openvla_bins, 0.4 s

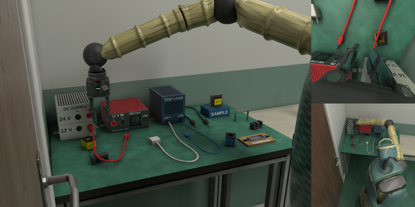R -206 47 1132, 1 94 35, -98 8 -18, 32. Base. Camera 505, -1 -95 -32

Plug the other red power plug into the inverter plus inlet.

180 127 132 128 176 144 72 128 128 128
